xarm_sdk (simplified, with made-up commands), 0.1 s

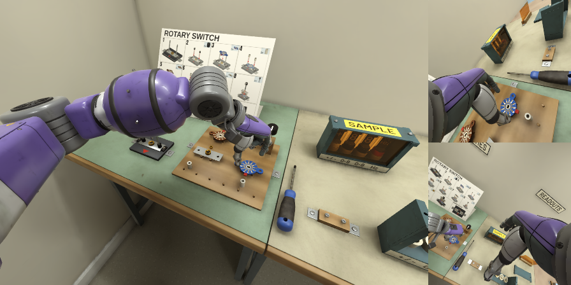R 415 -64 425, 0 0 -100, 100 0 0, 96, tips 15 -12 123, 21 106 124, 4 106 125, -13 107 122. L 513 86 55, 2 -1 -100, -78 62 -2, 38, tips 15 -10 125, 15 -83 125, 6 -44 74, -10 -40 66. Base. Head 25 42. Camera 181 35 394, 67 31 -67, 42 -91 0
right.set_servo_cartesian([415.3, -64.2, 424.5, -180.0, 0.1, 90.1])
right.set_gripper_position(850)
right.move_thumb(14.9, -12.0, 123.1)
right.move_index(21.1, 105.6, 124.2)
right.move_middle(3.9, 106.3, 125.3)
right.move_ring(-12.6, 106.7, 121.6)
left.set_servo_cartesian([513.1, 85.8, 54.6, -178.9, 0.1, -128.5])
left.set_gripper_position(335)
left.move_thumb(15.2, -10.4, 124.7)
left.move_index(15.1, -82.9, 125.1)
left.move_middle(6.5, -43.6, 73.8)
left.move_ring(-9.9, -40.5, 65.7)
base.move(0.0, 0.0, 0.0)
head.move(25.0, 42.0)

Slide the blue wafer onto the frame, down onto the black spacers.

right.set_servo_cartesian([415.3, -64.4, 424.5, -180.0, 0.1, 90.1])
left.set_servo_cartesian([513.2, 85.8, 43.6, -178.7, 0.1, -128.5])
left.set_gripper_position(342)
left.move_thumb(15.3, -10.2, 124.7)
left.move_index(15.1, -83.1, 125.1)
left.move_middle(6.5, -43.7, 73.9)
left.move_ring(-9.9, -40.5, 65.8)
base.move(-0.2, -0.1, 0.0)
